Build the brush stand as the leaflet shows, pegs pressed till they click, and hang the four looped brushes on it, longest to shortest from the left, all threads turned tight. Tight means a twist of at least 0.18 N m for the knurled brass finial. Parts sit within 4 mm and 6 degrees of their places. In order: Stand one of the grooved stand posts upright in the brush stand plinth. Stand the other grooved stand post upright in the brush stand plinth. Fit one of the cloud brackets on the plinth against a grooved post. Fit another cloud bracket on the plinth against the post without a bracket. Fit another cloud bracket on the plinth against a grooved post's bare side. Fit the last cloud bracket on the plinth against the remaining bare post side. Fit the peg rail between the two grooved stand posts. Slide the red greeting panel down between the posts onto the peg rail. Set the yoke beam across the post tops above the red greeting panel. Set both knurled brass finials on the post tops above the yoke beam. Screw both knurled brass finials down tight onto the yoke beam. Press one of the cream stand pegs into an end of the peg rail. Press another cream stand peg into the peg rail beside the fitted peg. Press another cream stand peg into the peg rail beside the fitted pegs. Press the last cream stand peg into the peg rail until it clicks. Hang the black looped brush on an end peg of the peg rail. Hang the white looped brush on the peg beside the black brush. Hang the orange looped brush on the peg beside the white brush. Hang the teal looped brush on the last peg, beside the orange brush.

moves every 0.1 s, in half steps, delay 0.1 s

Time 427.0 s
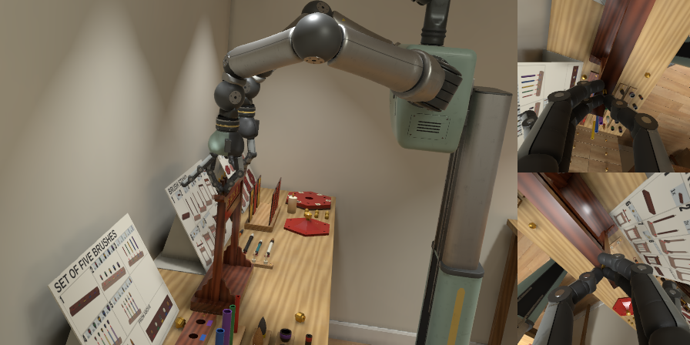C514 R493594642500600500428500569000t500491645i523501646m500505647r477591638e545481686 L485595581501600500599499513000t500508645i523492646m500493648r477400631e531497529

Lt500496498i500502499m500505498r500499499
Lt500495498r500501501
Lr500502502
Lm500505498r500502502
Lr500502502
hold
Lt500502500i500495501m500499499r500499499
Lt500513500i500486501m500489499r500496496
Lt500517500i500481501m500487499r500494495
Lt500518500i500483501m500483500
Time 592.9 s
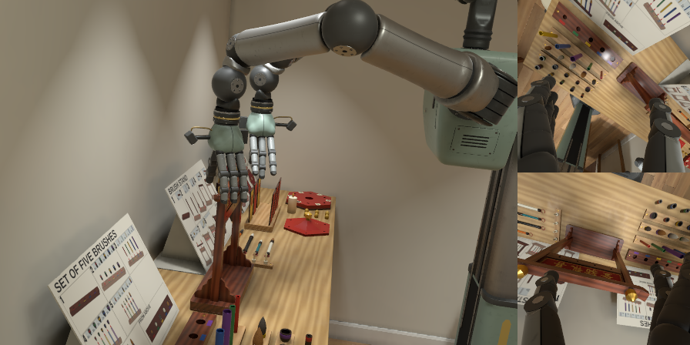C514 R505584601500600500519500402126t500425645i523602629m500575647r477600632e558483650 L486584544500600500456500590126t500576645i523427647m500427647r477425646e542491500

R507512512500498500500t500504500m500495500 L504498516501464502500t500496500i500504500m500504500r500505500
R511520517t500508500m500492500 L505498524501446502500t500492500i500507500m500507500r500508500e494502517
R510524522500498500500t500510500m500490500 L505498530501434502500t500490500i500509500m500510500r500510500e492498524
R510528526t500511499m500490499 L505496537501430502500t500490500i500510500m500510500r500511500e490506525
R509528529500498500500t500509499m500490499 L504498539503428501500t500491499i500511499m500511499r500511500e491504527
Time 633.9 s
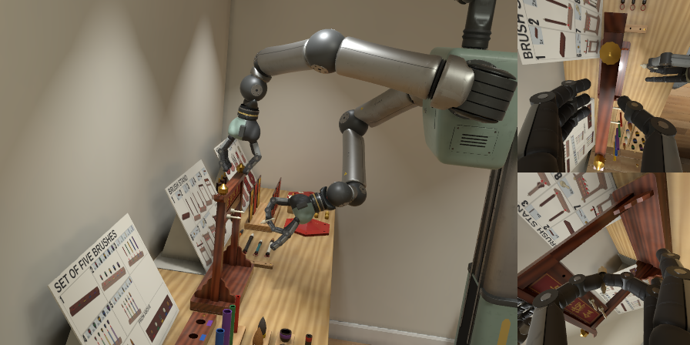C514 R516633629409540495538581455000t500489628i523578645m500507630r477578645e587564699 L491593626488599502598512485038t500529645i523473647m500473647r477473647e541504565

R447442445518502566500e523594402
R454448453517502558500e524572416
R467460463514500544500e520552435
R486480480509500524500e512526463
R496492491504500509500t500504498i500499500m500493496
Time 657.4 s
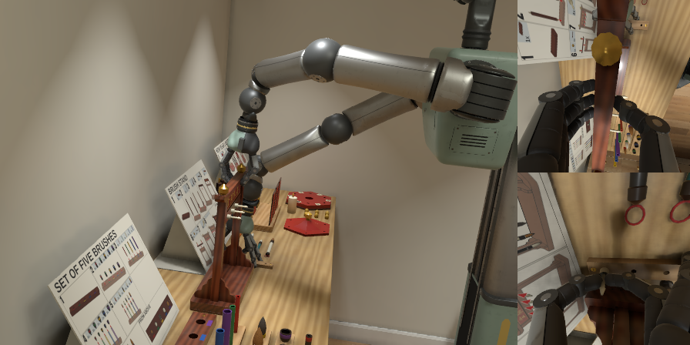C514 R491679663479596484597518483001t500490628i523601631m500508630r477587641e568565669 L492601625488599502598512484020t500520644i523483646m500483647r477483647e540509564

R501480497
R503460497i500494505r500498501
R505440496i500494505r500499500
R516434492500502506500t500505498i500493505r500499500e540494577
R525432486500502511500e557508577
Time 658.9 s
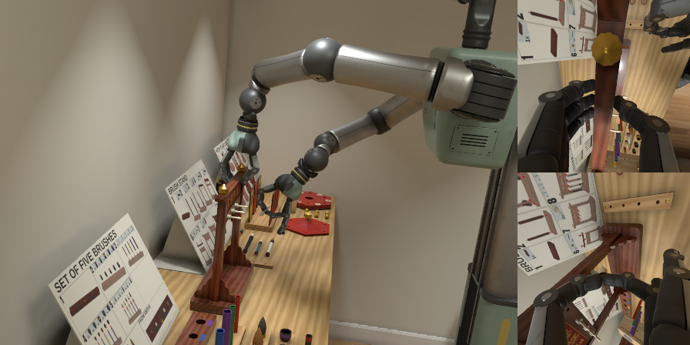C514 R516632647434574487574562474000t500490628i523586642m500507630r477578645e614562717 L492601625488599502598512484020t500520644i523483646m500483647r477483647e540509564

R524452461497506542500e558558472
R502466465498508546500e546580446
R485480467499510549500e537596422
R469490465500512556500
R454500462501512564500
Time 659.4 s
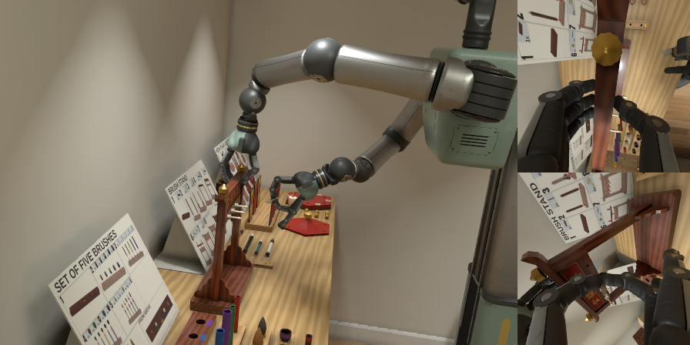C514 R519621637411544489545584469000t500490628i523586642m500507630r477578645e628578708 L492601625488599502598512484020t500520644i523483646m500483647r477483647e540509564

R447506462503512563500
R455506466501510553500
R471504475501506536500
R488500485
R500498494500502506500
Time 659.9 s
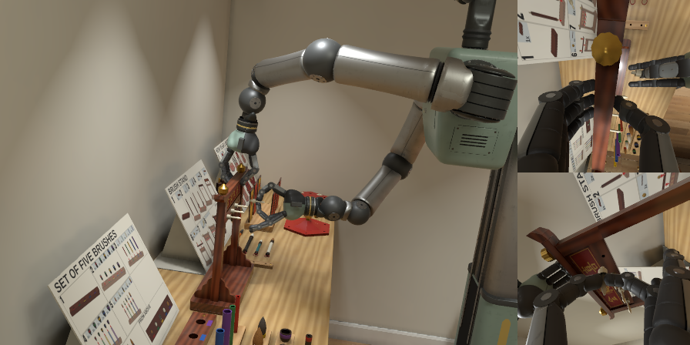C514 R507620629400498497499594466000t500490628i523586642m500507630r477578645e624595684 L492601625488599502598512484020t500520644i523483646m500483647r477483647e540509564

hold
hold
R494500500
R487500501501498497500
R481500501500498496500
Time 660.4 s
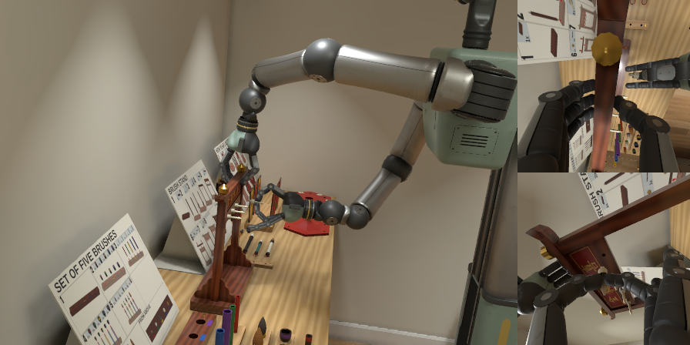C514 R506620629400495498496594466000t500490628i523586642m500507630r477578645e624596682 L492601625488599502598512484020t500520644i523483646m500483647r477483647e540509564

R477500502500498496500m500491494
R481500501499498496500
R485500501499498498500
hold
R499498498
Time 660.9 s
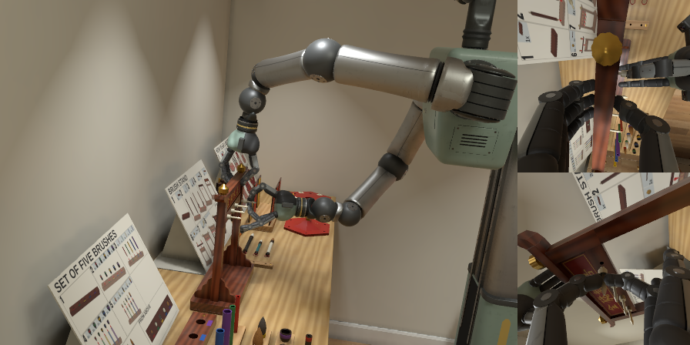C514 R501621630400498497499594466000t500490628i523586642m500507630r477578645e621595683 L492601625488599502598512484020t500520644i523483646m500483647r477483647e540509564

hold
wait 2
R502496499
R500496500
hold
R500498500
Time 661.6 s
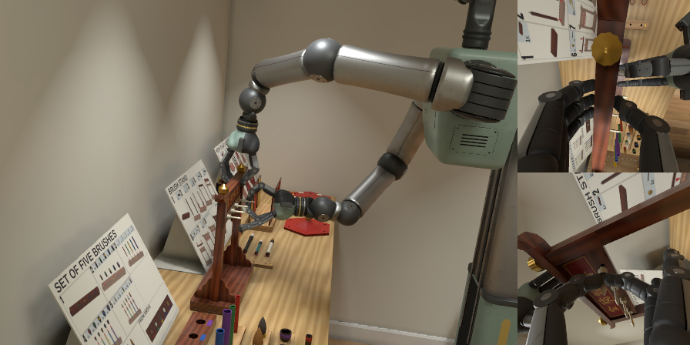C514 R500621630400498496499594466000t500490628i523586642m500507630r477578645e620595683 L492601625488599502598512484020t500520644i523483646m500483647r477483647e540509564

R497498499
R494498500
R491498499
R491496499
R491496499 L506496498
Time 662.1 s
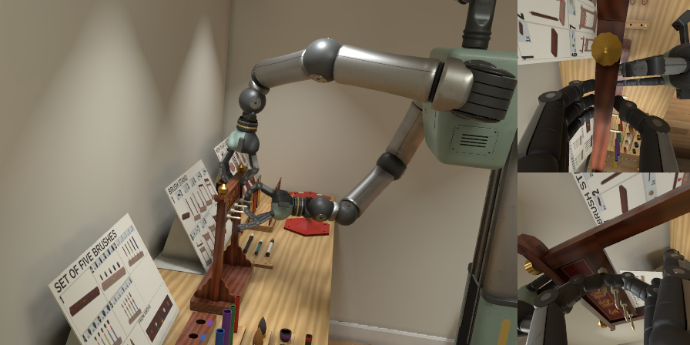C514 R499621630400498496500594466000t500490628i523586642m500507630r477578645e619594682 L492601625488599502598512484020t500520644i523483646m500483647r477483647e540509564

R491496499 L507496497
R489496500 L509496496
R487496501 L509496496
R485496501 L509496496
Rt500503500
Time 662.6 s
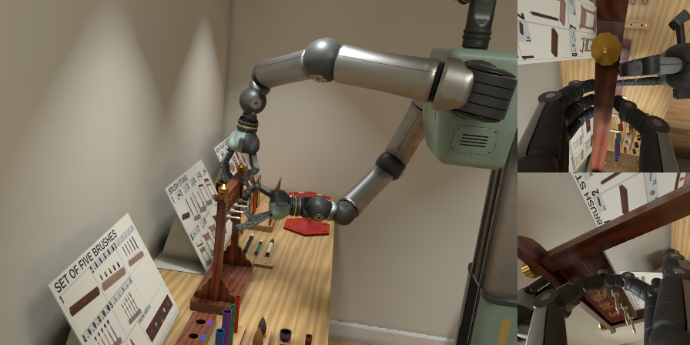C514 R497621631400498496500594466000t500490627i523586642m500507629r477578645e618594682 L492601625488599502598512484020t500520644i523482646m500483647r477483647e540509564

L509496496
R496496500 L509496496
R500496500 L507496497
R504496499 L506496498
R506496498 L503496497
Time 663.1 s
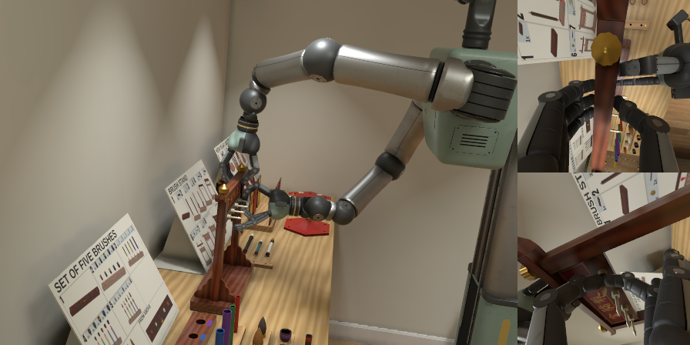C514 R497621631400498496500594466000t500490627i523586642m500507629r477578645e618594682 L492601625488599502598512484020t500520644i523482646m500483647r477483647e540509563

R507496497 L501496497
R509496496
hold
L501496497
hold
hold
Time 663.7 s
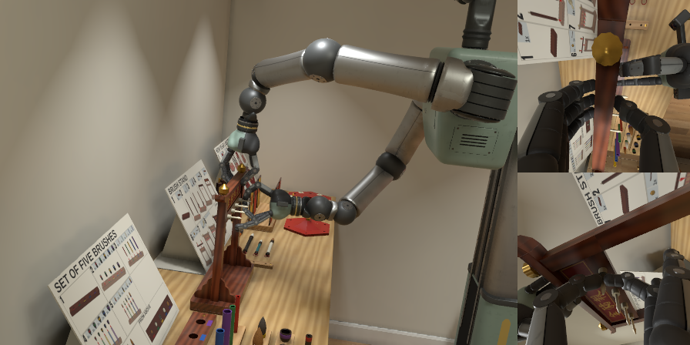C514 R498621630400498496499594466000t500489629i523586642m500507630r477578645e619594682 L492601625488599502598512484020t500521644i523483646m500483647r477483647e540509564

hold
Rt500502499m500495497 Lt500488496i500508497m500508497r500508497
Rt500500499m500499500 Lt500501500i500501500m500501500r500501500
Rt500499500m500501500 Li500499500m500499500r500499500
Rt500499500
Rt500499500m500501499 Lt500499500i500498500m500499500r500499500
Rt500498500m500501499 Lt500500499m500499500r500499500
Rt500494500i500501499m500505499r500502499 Lt500504500i500495500m500494500r500494500
Rt500492500i500509494m500509500r500512493 Lt500507499i500493500m500489499r500490499
Rt500494500m500508501r500514492 Lt500507500m500492499r500492499
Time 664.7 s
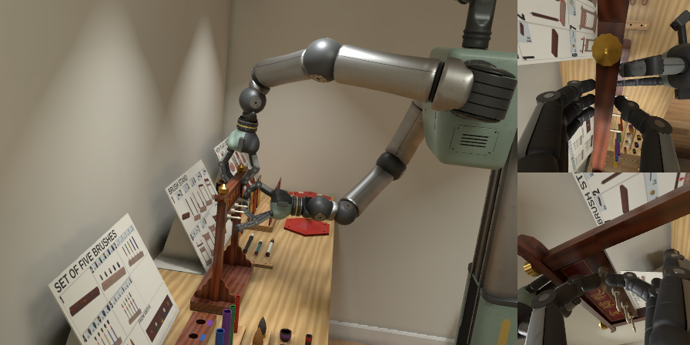C514 R498621630400498496499594466006t500487629i523586642m500510630r477578645e619594682 L492601625488599502598512484026t500524645i523480646m500480647r477480647e540509564

Ri500510493r500514492 Lt500503500r500495500
Ri500506495r500515490 Li500498500m500499500r500499500
Ri500505496r500511492
R523498493i500504497r500508494 L503488497i500499500
R560496488 L503472497
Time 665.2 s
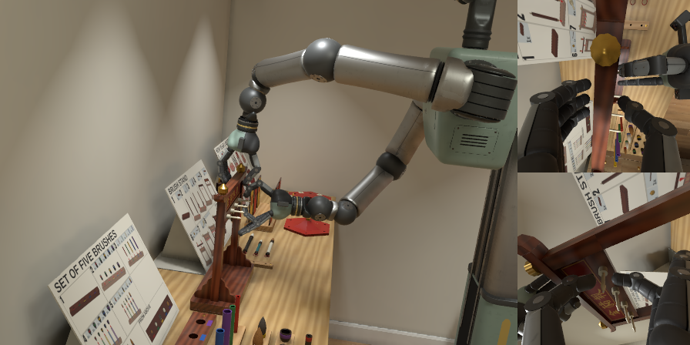C514 R498621630400498496499594466020t500481629i523596635m500518631r477598633e619594682 L492601625488599502598512484039t500529645i523474646m500472646r477473646e540509564

R566496488i500504497r500502498 L505460496
R538496492i500504496 L505456496
Ri500504496 L503466497
Rr500503497
Rr500504496
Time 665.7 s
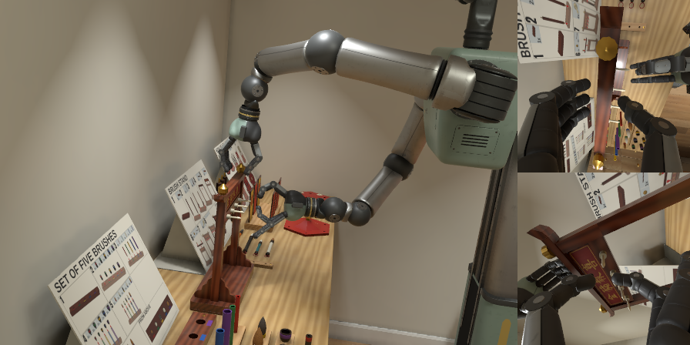C514 R508620629400498496500594466020t500480629i523601631m500518631r477599632e625595684 L492592625488599502598512484039t500529645i523473646m500473646r477473646e540504563

Rr500504496
R503498497
hold
hold
R502498495 L503496497
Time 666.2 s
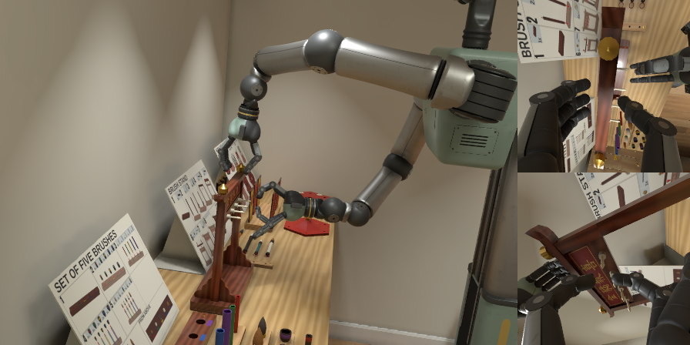C514 R508620629400498496499594466020t500480629i523603629m500518631r477599633e625595684 L492592625488599502598512484039t500529645i523473646m500473646r477473646e540504563

hold
Rr500504496
hold
hold
R518498519498502484500 L502492478501498497500t500497500i500503500m500503500r500503500e495492487
R535498540498506467500r500504496 L499484453500498494500t500496500i500505500m500504500r500504500e490484467
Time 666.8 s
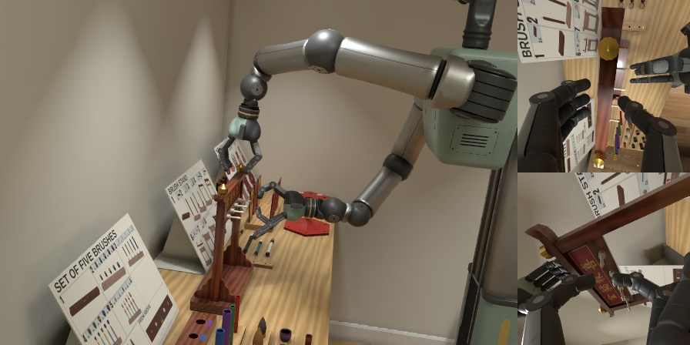C514 R508620628400498496500594466020t500480629i523603629m500518631r477598633e625595684 L492592625488599502598512484039t500529645i523473646m500473646r477473646e540504563

R549498563498508449500 L495476429498498490500m500504500r500504500e487480454
R557500572496510439500 L494472421498498488500t500496500i500504500m500504500r500504500
R559498576496510438500r500504496 L495476431498498490500t500499500i500499500m500501500r500500501
R555500567495508442500e504416590 L498484449499498492500t500495499i500503500m500503500r500503500e497482475
R545500556497508452500e494416579 L498490467t500500501i500501500m500501500r500501500e502482489
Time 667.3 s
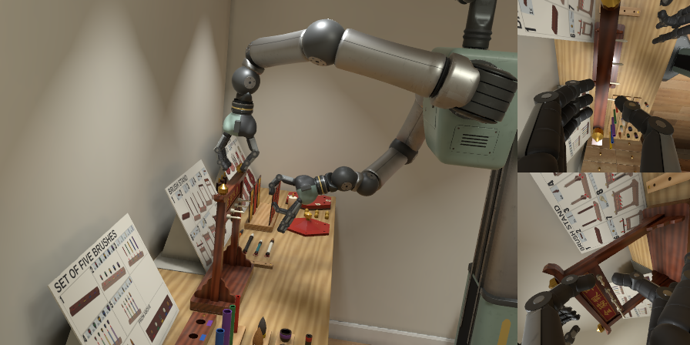C514 R521622645410543503539584461020t500480629i523603629m500518631r477598633e633582704 L491587609496600501599504486030t500525644i523478646m500477646r477477646e537499551

R531500544499506464500r500506494 Lt500499500i500501500
R523502528498504473500 L502498495t500492498i500504499m500504499r500505499
R521500522498504477500 Lt500499500i500501500m500501500r500501500
R521502522499504479500r500504496 Lt500497500i500501500m500501500r500502500
R521502522500502478500e484492504 Lt500502501i500499500r500499500
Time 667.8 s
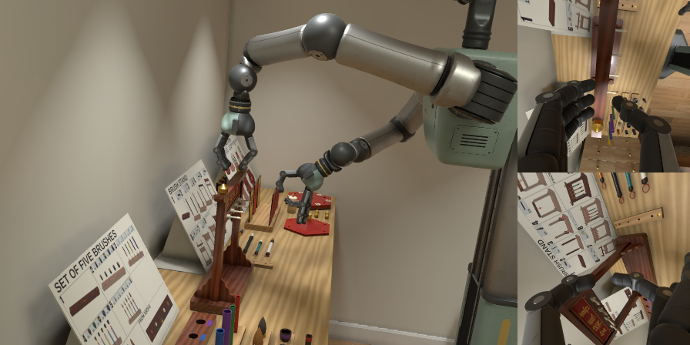C514 R529622657428569506561567457020t500480629i523603629m500518631r477599632e633567718 L490586605498600500599502486022t500520644i523481646m500480646r477481646e537496548

R522504524500502477500e471498498 L503498497
R522504530499504475500e459500494 Li500499500r500499500
R524504534498506473500e447496496
R525504533498506473500r500504496e444488500
R519502521499504479500e459490498
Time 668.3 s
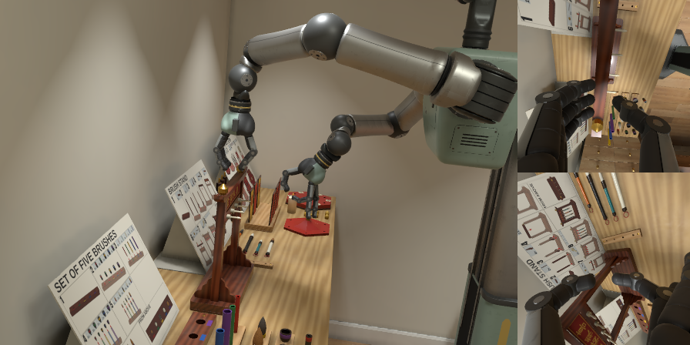C514 R535623665443582508571554455020t500480629i523603629m500518631r477598633e627564719 L490586605498600500599502486024t500521645i523480646m500480646r477480646e537496548

Re477498496
hold
Rr500504496
hold
hold
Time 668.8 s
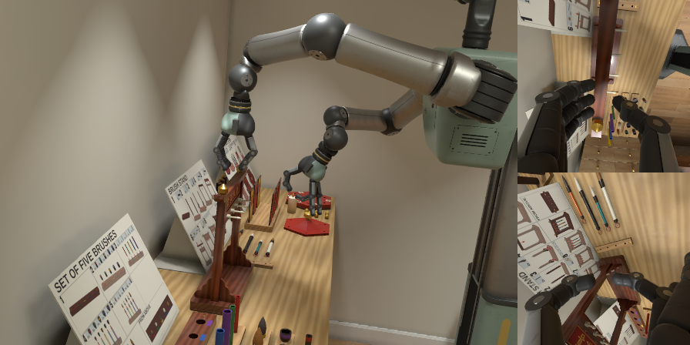C514 R537623668451587508575547453020t500480629i523603629m500518631r477598633e622562719 L490586605498600500599502486024t500522645i523480646m500480646r477480646e537496548

R499500498
R497500499r500506494 L501500497
R499498498
hold
Rr500504496
hold
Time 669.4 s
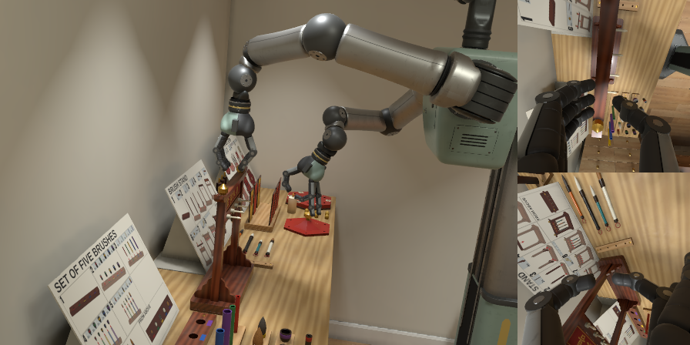C514 R537624668451587508575547453020t500480629i523603629m500518631r477599632e622563718 L490586605498600500599502486024t500522645i523480646m500480646r477480646e537496548

B501498500
B502493500
B505484500
Rr500504496 B508475500
L502500506 B511466500
B512459500
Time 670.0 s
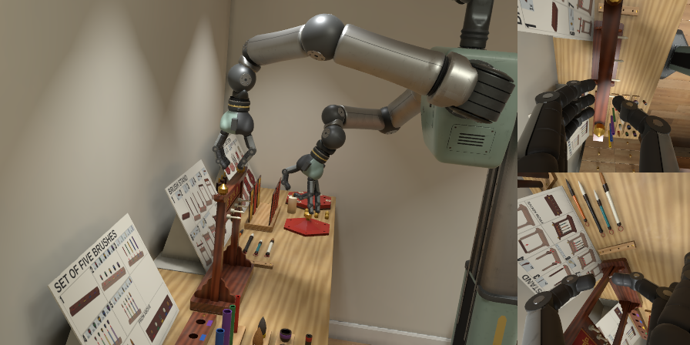C514 R536623673451587509575547454020t500480629i523603629m500518631r477598633e621563725 L489586610498600501599502486024t500522645i523480646m500480646r477480646e536496555

B515451500
Rr500504496 B516447500
B518442500
B518440500
B518440500
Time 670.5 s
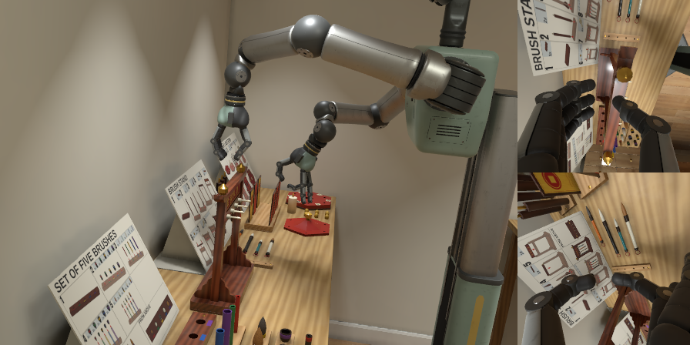C514 R532623702451587508575547453020t500480629i523603629m500518631r477598633e617563753 L485586639498600501599502486024t500522645i523480646m500480646r477480646e532496583

Rr500504496 B519439500
B519441500
Rr500506494 B517445500
B515449500
B514453500
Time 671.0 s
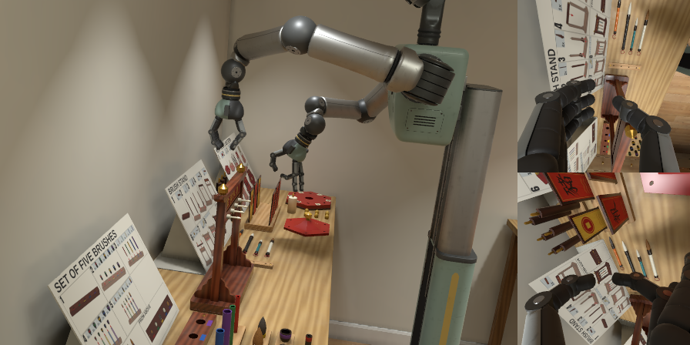C514 R527624736451587508575547453020t500480629i523603629m500518631r477598633e612563786 L480586673498600500599502486024t500522645i523480646m500480646r477480646e527496615

Rr500504496 B513460500
B510468500
B507476500
B504485500
hold
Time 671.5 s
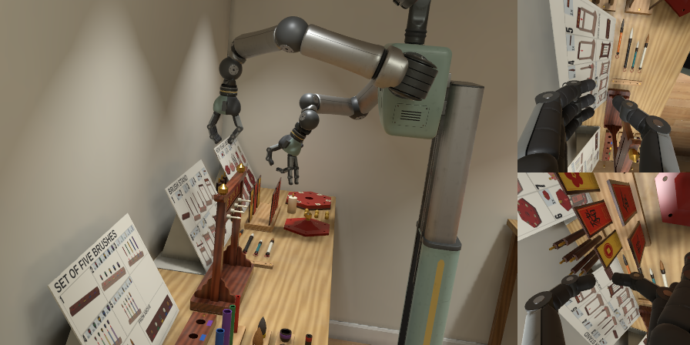C514 R524624757451587508575547453020t500480629i523603629m500518631r477599633e609563806 L477586694498600500599502486024t500522645i523480646m500480646r477480646e524496636

Rr500504496
hold
hold
hold
Rr500504496
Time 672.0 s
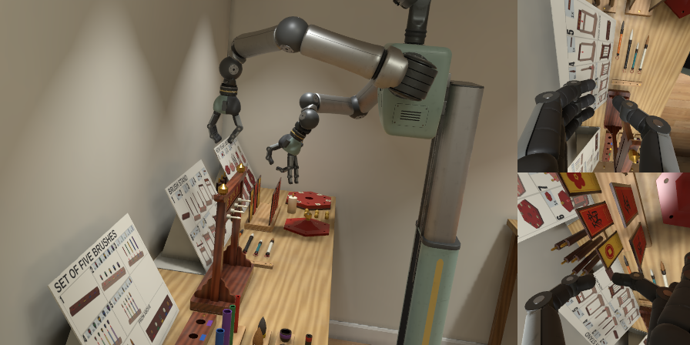C514 R524623756451587508575547453020t500480629i523603629m500518631r477598633e609563808 L477586693498600501599502486024t500522645i523480646m500480646r477480646e524496637

hold
hold
hold
Rr500504496
L505502496
